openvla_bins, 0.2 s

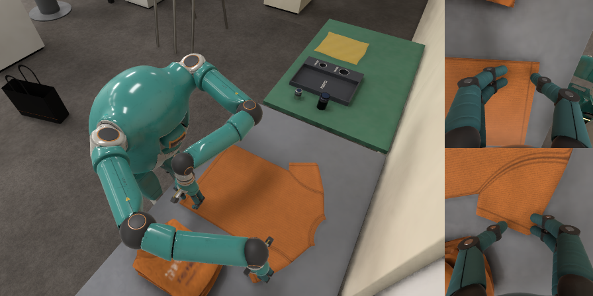R 103 384 925, 10 51 85, 79 48 -38, 38, tips 0 -28 146, 12 27 147, -12 27 147. L -123 195 1078, 0 62 78, -85 -42 33, 38, tips 0 28 146, 12 -27 147, -12 -27 147. Base. Camera 1000, 0 -63 -78

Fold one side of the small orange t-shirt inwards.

128 129 133 114 123 139 77 128 128 128 128 128 128 128 128 128 127 130 131 128 127 129 77 128 128 128 128 128 128 128 128 128 128 128 128
